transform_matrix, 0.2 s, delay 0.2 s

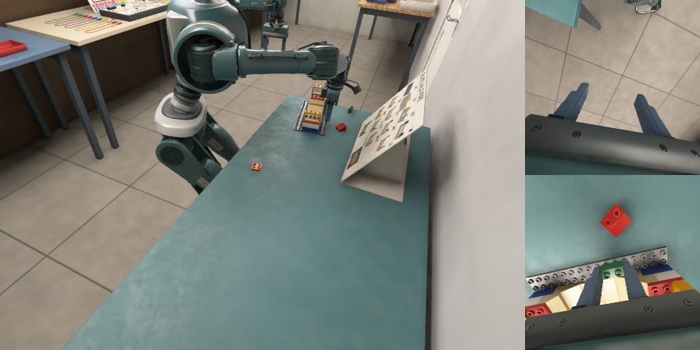R 485 38 43, -1 0 -100, -27 -96 1, 30. L 272 418 152, 0 1 -100, -96 28 1, 71. Base. Camera 171 -1013 632, 5 75 -66, 100 -1 5
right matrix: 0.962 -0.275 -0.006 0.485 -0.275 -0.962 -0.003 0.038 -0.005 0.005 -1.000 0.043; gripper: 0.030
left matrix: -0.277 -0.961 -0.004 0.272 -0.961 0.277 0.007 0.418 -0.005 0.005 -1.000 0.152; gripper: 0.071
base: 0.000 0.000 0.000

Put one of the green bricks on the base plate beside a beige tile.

right matrix: 0.961 -0.278 0.000 0.486 -0.278 -0.961 0.000 0.038 0.000 0.000 -1.000 0.042; gripper: 0.021
left matrix: -0.277 -0.961 -0.003 0.272 -0.961 0.277 0.006 0.418 -0.005 0.005 -1.000 0.152
